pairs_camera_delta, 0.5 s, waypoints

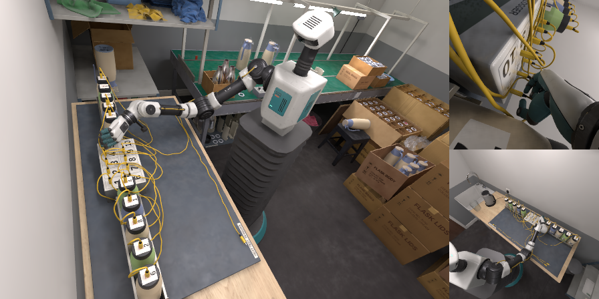R -527 -34 946, -93 35 -8, 31 69 -65, 6, tips 18 32 107, 18 62 108, 6 44 74, -10 40 66, -21 39 60. Base. Camera 870, 21 -70 -68

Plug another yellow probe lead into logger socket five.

position x=-2 y=+19 z=+21 rotation rx=+0.4 ry=+0.2 rz=-0.1 thumb thumb_x=+0 thumb_y=+0 thumb_z=+0 index index_x=+0 index_y=+1 index_z=+0 middle middle_x=+0 middle_y=+0 middle_z=+1 ring ring_x=+0 ring_y=+0 ring_z=-1 little little_x=+0 little_y=+0 little_z=+0 | base forward=+0 left=+0 turn_left=+0.0
